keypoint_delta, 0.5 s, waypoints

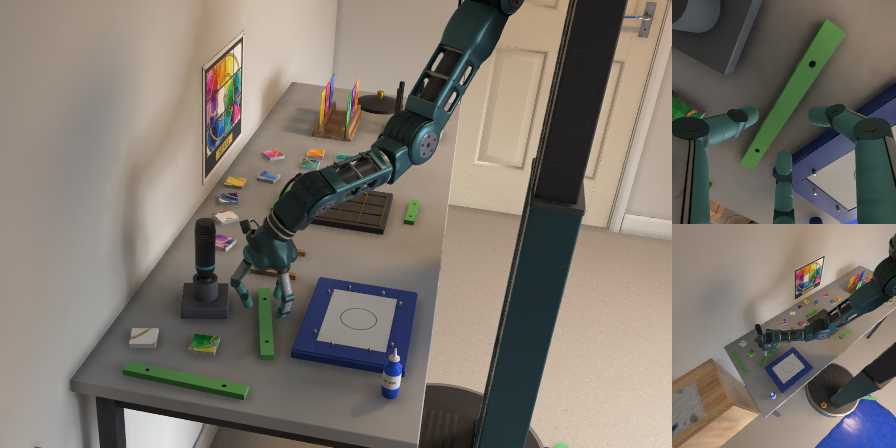R -63 863 1261, 1 100 0, 99 -1 11, 57, tips 0 -38 152, 32 18 152, -32 18 152. Base. Camera 916, 4 48 88, 100 -8 0

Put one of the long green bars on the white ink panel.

R502539500495499500504499501t500500500i502501500m498501500 B500500500
